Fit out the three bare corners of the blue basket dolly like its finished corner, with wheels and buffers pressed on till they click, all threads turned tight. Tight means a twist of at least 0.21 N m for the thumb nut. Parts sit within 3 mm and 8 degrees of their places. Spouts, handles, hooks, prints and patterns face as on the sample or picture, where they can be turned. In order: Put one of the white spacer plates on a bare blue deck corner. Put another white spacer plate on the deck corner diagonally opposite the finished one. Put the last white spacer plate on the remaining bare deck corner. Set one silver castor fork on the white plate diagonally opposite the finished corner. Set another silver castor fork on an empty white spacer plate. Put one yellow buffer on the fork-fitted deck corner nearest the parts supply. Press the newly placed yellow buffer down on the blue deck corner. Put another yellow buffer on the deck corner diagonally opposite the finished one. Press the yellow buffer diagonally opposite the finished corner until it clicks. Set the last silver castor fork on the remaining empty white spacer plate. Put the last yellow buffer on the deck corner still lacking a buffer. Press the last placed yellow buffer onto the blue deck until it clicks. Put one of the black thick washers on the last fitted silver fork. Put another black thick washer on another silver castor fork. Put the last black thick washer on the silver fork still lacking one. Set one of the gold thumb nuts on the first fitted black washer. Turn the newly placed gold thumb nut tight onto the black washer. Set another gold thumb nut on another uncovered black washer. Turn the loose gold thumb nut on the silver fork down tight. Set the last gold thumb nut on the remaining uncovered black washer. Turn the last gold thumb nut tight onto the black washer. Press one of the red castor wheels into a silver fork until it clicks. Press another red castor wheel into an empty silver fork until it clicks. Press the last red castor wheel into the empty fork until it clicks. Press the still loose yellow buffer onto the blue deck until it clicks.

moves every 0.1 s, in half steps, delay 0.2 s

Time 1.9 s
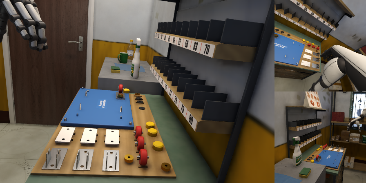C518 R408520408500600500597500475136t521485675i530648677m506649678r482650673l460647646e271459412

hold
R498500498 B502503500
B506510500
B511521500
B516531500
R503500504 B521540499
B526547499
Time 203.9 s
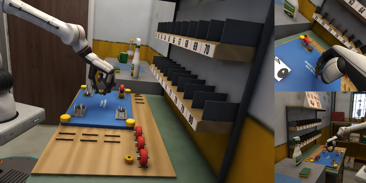C518 R459580486500600501595500531019t523546676i533590677m510583678r485561579l469560572e326491469

R436510570500466500500
R453510552502474500500
R472510530502484502500
R488508517502490502500
R495504507t497515495i499497499
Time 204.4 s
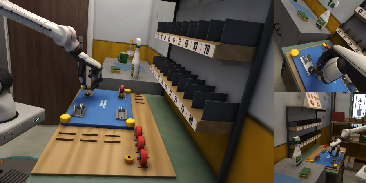C518 R442583504500600499581500559019t523546676i533590677m510583678r485561579l469560572e318493466

R498502502t496511497i499499500m499488495
hold
Rt497512497
R500498500
hold
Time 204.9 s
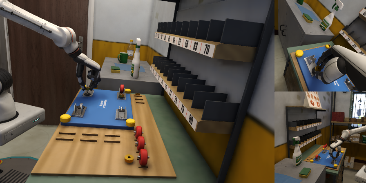C518 R441585506500600499579501561020t521545677i533590677m509583678r485561579l469560572e319493466

Rt499508498i501502500m499491496
Rt499510497i501501500m499490496
Rt499507498i500502500m499492497
hold
hold
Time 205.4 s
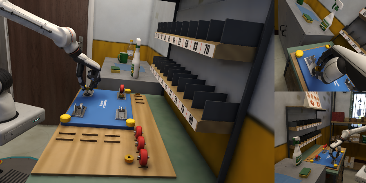C518 R441584506500600499579501561021t521545677i533591677m509583678r485561579l469560572e319493466

hold
R500500498
R501500496
hold
hold
hold
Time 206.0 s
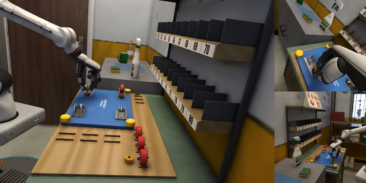C518 R441585506500600499579501561021t521544677i533592677m509583678r485561579l469560572e319493466

R500506498
R503514496
R503514496
R500510498
hold
R500502498
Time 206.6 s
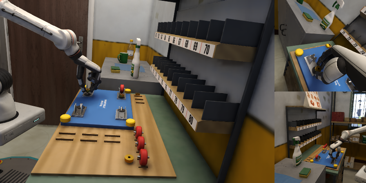C518 R441587505499600500579501561021t521544677i533592677m509583678r485561579l469560572e320493466

hold
hold
hold
R498504500
R498510500500504500500
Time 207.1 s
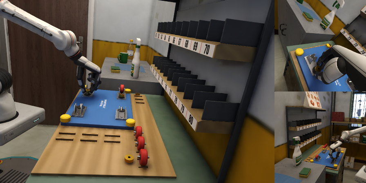C518 R441588505500600500579501561021t521544677i533592677m509583678r485561579l469560572e320493466

R498508500500516500500
R498502498500528500500t500508498i500499500m500492496
R498502498500534500500t501510498i500498500m500491496
R498502500500536500500t501512497i500497500m500490496
R498500500500536500500t501515496i500497499m499490495
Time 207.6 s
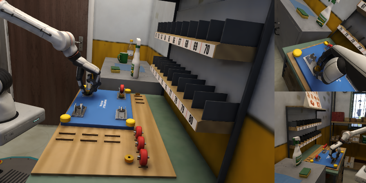C518 R441589505499600500587501549020t520545676i533591677m509582678r485561579l469560572e319493465

R498500500500536500500t502517495i500497499m499489495
R498502502498534500500t502519495i500496499m499488494
R500500502498532500500t502519494m500487494
R500500500500524500500
R500500500500516500500i499497499m499487494
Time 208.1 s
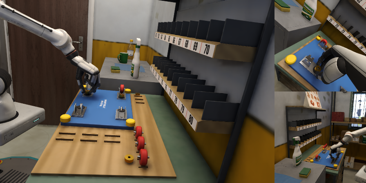C518 R441589505499600499598501518018t520545676i533589676m509581677r485561579l469560572e316494461

R500500502
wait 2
Rt502515496m500490496
Rt501505499i500499500m500497499
Rt500499500i500501500m500501500
Rt500499500i500502500m500501500
Rt500499500i500502500m500502500
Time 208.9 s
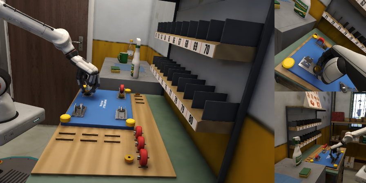C518 R441589505499600499600501508022t520543677i533590677m509583678r485561579l469560572e317494459

Rt500498500i500503500m500502500
Rt501495500i500505501m500507500r500499502l500499502
Ri501505501m500513500l500500504
Rm500510500r500497508l500498505
Ri501501501m500505500r500498505l502497508
R500498498500502498500i500499500r501496506l501498505
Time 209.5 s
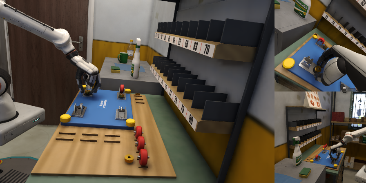C518 R441589506499600500600501508034t521538677i533595677m509593678r485560582l468559575e317494459

R498496500501500494500r501498505l501500504
R496494501501500492500i500499500l500500502
R500496500r500500503l500500502
R508498503500500498500t501501500r500501502
R521500521r499501502l501499501
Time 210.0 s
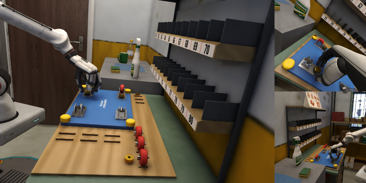C518 R441588506503600500600497507036t521538677i534595678m509595678r486556591l469557582e316495458

R533500539r499501502l501499501
R553500527l501499501
R564500503t501508499
R547500464t497509498
R517500436t495507499
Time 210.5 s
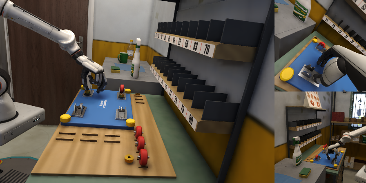C518 R450589511503600500600497508040t525534677i534595678m509595678r486557593l470556584e324492461

R476498442t496502499
R446498468t497499500
R441498506t500496501
R455500534t501494501
R487502551t505493502
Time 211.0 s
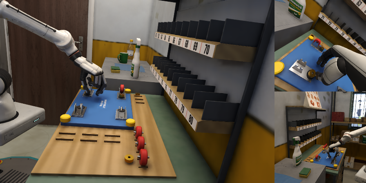C518 R447589501504600500600496508029t518544675i534595678m509595678r486557594l470556584e320493462

R521500551t507498501
R550500533t508503500
R564500505t505508499
R549500464t500511498
R516500438t497508499
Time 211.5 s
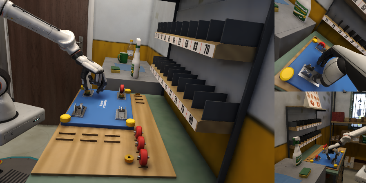C518 R449589511503600500600497508043t526531678i534595678m509595678r486557594l470556584e324492461

R475500444t494504499
R446500468t494499500
R439500504t495495501
R451502532t499491502
R485502550t504489503
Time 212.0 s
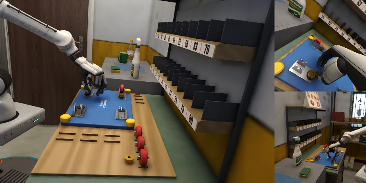C518 R447589502504600500600496508026t519548674i534595678m509595678r486557594l470556584e320493462

R521500553t508495502
R552500533t509501501
R564500505t507508499
R547500464t501512498
R516500438t497510498
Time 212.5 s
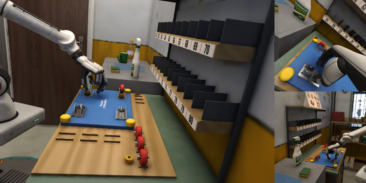C518 R450589511503600500600497508045t525529678i534595678m509595678r486557594l470556584e325492462

R476500442t494504499
R446500468t493499500
R441500504t495495501
R451502534t499491502
R485502550t504490502
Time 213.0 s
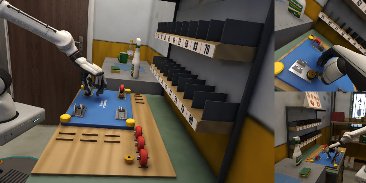C518 R446589502504600500600496508027t517547674i534595678m509595678r486557594l470556584e318494461

R521502553t508495501
R550502533t508501500
R564500505t506508500
R547498464t501511499
R517500436t496510499
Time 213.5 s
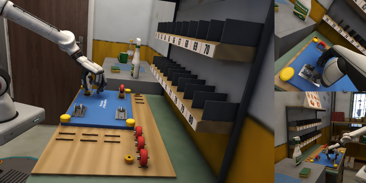C518 R449590512503600500600497508044t525529678i534595678m509595678r486557594l470556584e325492462

R476500442t493505499
R448500469t493499500
R441500504t495495501
R450502530t499491502
R464502527t504490502
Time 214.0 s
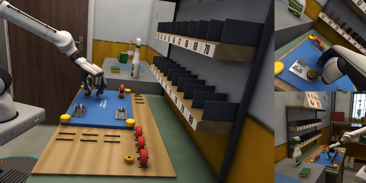C518 R447589501504600500600496508026t519547675i534595678m509595678r486557594l470556584e320493462

R480500513t507495501
Rt504498500
R498500500t502501500
hold
Rt500502500
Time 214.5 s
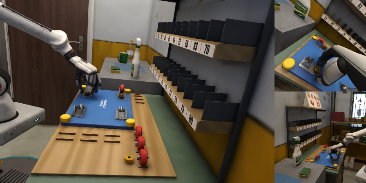C518 R441590506504600500600496508037t521536677i534595678m509595678r486557594l470556584e315495458

hold
R504500501
R509500505
R521500523
R533500539
R554500532
R570500507t501507499
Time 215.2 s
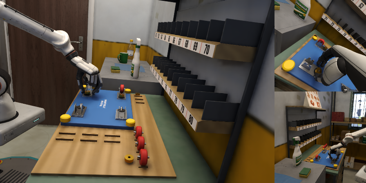C518 R443590508503600500600497508039t520535677i534595678m509595678r486557594l470556584e319494459

R551500463t499508498
R518498430t498504499
R470496441t499500500
R439498474
R436500510
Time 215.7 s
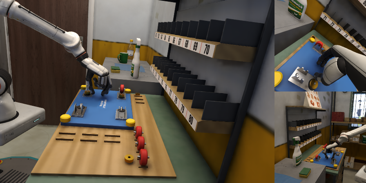C518 R455590505502600500600498508033t522540676i534595678m509595678r486557594l470556584e328491465

R451500534t502494501
R485500550t507494501
R521500553t509498501
R553500537t507503500
R569498511t504507499
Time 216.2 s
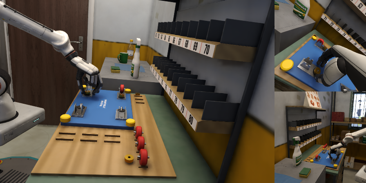C518 R443590507504600500600496508040t518534677i534595678m509595678r486557594l470556584e318494459

R551500463t500507499
R518500430t498503499
R472498442t497501500
R439498474t496498500
R436498510
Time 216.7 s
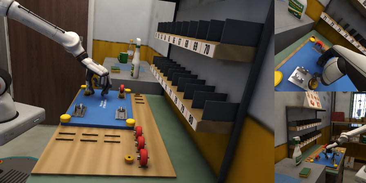C518 R455590505503600500600497508033t525540676i534595678m509595678r486557594l470556584e328491465

R449502535t501489502
R481504552t506485504
R517504557t513490503
R553502539t511499501
R567500509t507505500
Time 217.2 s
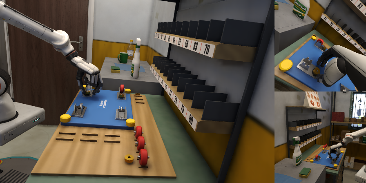C518 R443590507504600500600496508040t514534676i534595678m509595678r486557594l470556584e318494459

R549500464t502506500
R517498432t498506499
R472498440t495504499
R439500472t493499500
R434500509t495495501
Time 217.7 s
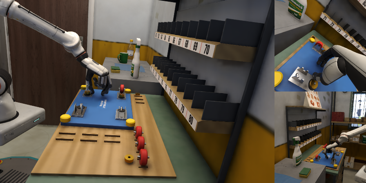C518 R455590505503600500600497508034t528539677i534595678m509595678r486557594l470556584e328491465

R445502531t499491502
R460504527t505483504
R472508516499500504500t512479505
R485510508499494504500t514485503
R496502501499488504500t504499500
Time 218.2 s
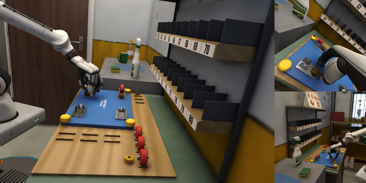C518 R442589505504600500600496508034t516539676i534595678m509595678r486557594l470556584e316495458

R502500498501482504500t500504499
R502502498501476506500t498506499
R502502498499480504500
R500500498500488502500t499502500
hold
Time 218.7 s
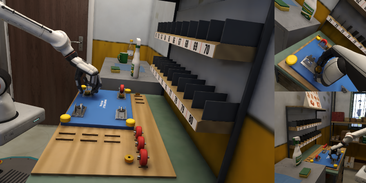C518 R440591506500600499598500521037t522536677i534595678m509595678r486557594l470556584e316494460

R500500498502498500500
hold
hold
hold
Rt500504500i500495500m500495500
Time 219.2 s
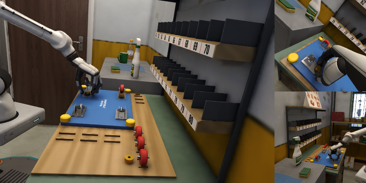C518 R441591506500600500596500527035t522538677i534595678m509595678r486557594l470556584e317494461

hold
Rt500504500i500495500m500495500
Rt500504500i500495500m500495500
Rt500504500i500495500m500495500
Rt500499500i500495500m500495500
Ri500499500m500495500
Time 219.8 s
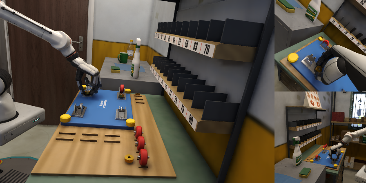C518 R441591506500600500596500527025t522542677i534589678m509589678r486557594l470556584e317494461

Rt500510497i499495498m500497498r500500499
Rt502529491i498487495m500489494r500501497l500500497
Rt505544482i496479491m499481489r500500496l501500496
Rt506547480i496477491m499477489r500500496l501501496
Rm499477488r500500496l501501496
R502498498500504500500r500501496
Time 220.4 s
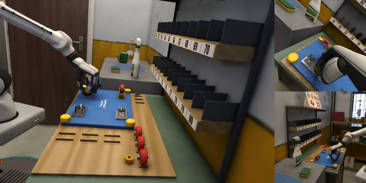C518 R441591506500600500596500527019t521545676i534585677m509586678r486557591l470556582e317494461

R502498500500514502500m498476488r500501496l501501497
R500498500500524502500r500501496l500501497
R500500500500534502500
R501500496500542502500i495481492r500501496l500501497
R501500496498548502500
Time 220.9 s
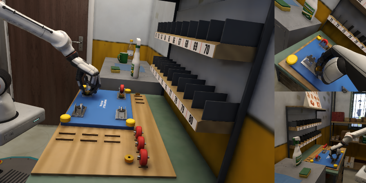C518 R441591506500600500598500518017t519546676i534582677m508586678r486558585l470558576e317494460

R501500496498556502500t513546480m500475487r500501497l500501497
R501500494498568502500
R501500492498574502500t519545480m499473486r499502499l500501499
R501500492497568504500t522545480m498472486r499502499
R499498494499554504500
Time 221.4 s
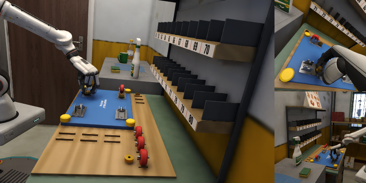C518 R441591507501600500596499471017t510547675i533581677m510589679r486559580l469559572e324492459

R500498500499534504500t524546480i496481492m498475487r500501499
R500498500499520504500t525546479
Rt527546479m497474486
R500498498500506502500
Rt528546479i496480492
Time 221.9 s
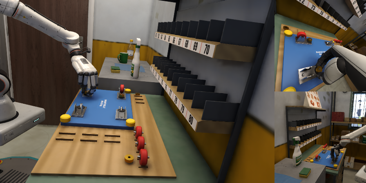C518 R441591506501600500577499436016t509547675i534582677m508587678r486561579l469560572e335491465

R500498500
Rt528547478i495479491
hold
hold
Rt515538485i495483493m498478489
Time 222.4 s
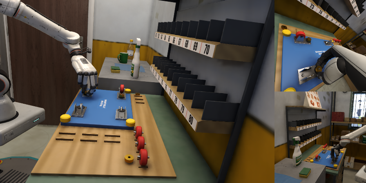C518 R441591506500600499576499435016t511547675i535583677m510587678r486561579l469560572e335491465

Rt503516496i498493498m499491497
Rt496500500i501500500m500501500
Rt496499500i501501500
Rt497499500i500502500m501502500
Rt499498499i500502500m501503500
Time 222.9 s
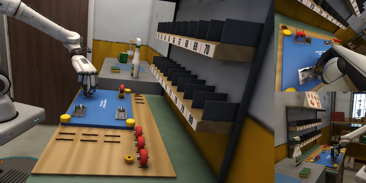C518 R441591507500600499576499435019t521544677i535583677m509587679r486561579l469560572e335491465

Rt499496499i500505500m500505500r500499501l500499501
Rt501493499i500510500m499508499r500500505l501498505
Rt502495500i499508500m499505499r500498505l502496506
Rt502498501m499501500r500497509l501499506
Rt501501501r500499506l500499503
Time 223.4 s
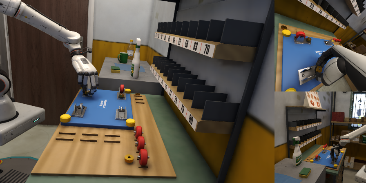C518 R441591507500600499575500434031t519539676i535590677m510594678r486560581l469559574e336491465

Rr500500505l500500502
Rr500500503l500500502
Rt501501500r500500503l501500502
Rr500500503l501500502
R500498498t501501500r500499502l500500502
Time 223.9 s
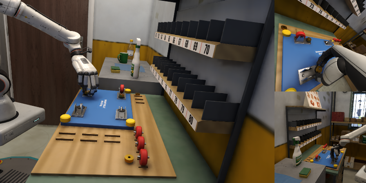C518 R441591507500600499575500434036t521538677i534594677m509595678r486558591l469556580e336491465

R502488498l500500502
R506474499500496500500
R525456505500482500500l501499501
R549446513498466498500l501499501
R577446531499456496500
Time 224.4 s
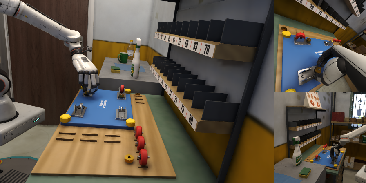C518 R442588507500600499576500435035t522538677i534594677m509595678r486557594l469556583e335491465

R596454549499454494500
R607466559499454492500
R609474563499454490500
R609484563501456490500
R612490566503456490500
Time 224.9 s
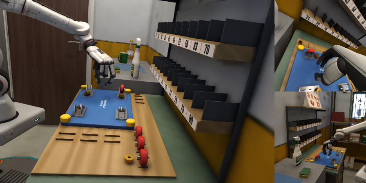C518 R463576516502600498595497468035t522539677i534594677m509595678r486557594l470555584e342490470

R613502564503456490500
R613512564503456490500
R605532557505458493500
R596550549507460495500
R574560536506468497500
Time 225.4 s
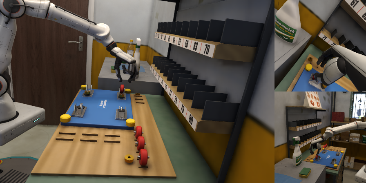C518 R496576535508600500599492513035t522539677i534594677m509595678r486557594l470555584e370496483

R549560525506476499500
R526546514506484501500
R512530504
R504512501504498501500
R498508500
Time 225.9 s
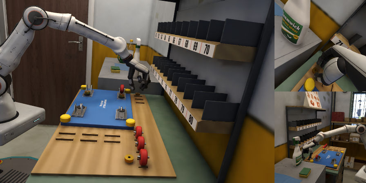C518 R511590543505600504593494536035t522539677i534594678m509595678r486557594l470555584e384504487

hold
R498500500500500500500
hold
hold
hold
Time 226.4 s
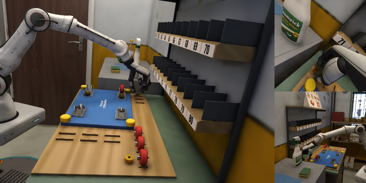C518 R512593543505600505593494537035t522539677i534594678m509595678r486557594l470555584e386505487

hold
R496496499
hold
R496496499
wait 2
R498506500499500504500
R500512500499500508500
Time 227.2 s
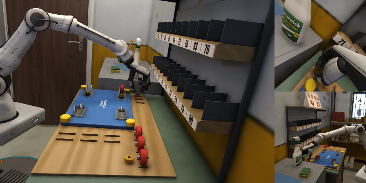C518 R512592544505600505593494537035t522539677i534594678m509595678r486557594l470555584e385505487

R502520498501500510500
R502520498501500510500
R500516498499500508500
R500508500499500506500t500499500
hold
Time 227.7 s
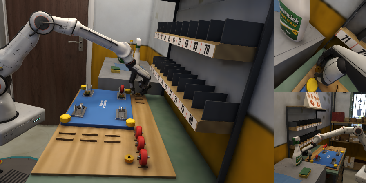C518 R512597544497600505593501537034t522539677i534594678m509595678r486557594l470555584e389507488

R498500498
R496500497
Rt499499500
hold
Rt499498500
Rt500502500i500499501m500497500
Rt500504500i500497501m500494500
Ri500496500
Rt500504500i500494500m500494500
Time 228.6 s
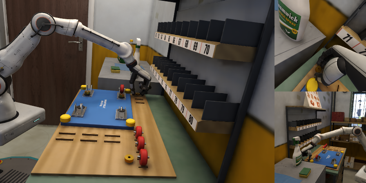C518 R512598544495600504593503537034t521539676i534594678m509595678r486557594l470555584e391509488

Rt500504500i500494500m500494500
Rt500504500i499495500m500494500
Rt500499500i499494500m500498499
Rt500504499i499497499m500496498
Rt501513496i499494498m500493497r500501497l500501498
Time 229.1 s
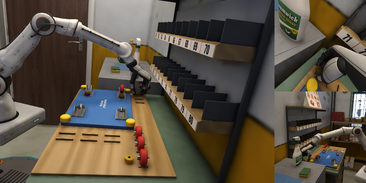C518 R512598544495600504593503537022t521544677i534587679m509588679r486557594l470555584e391509488

Rt502522494i499492497m500491497r500500496l501500496
Rt502523493i499491497m499490496r500500496l501501496
R498494498502502498500i498490497m499489496r500500496l501501496
R498488498504504497500r500500496l501501496
R499490496510512489500t502520494r500500496
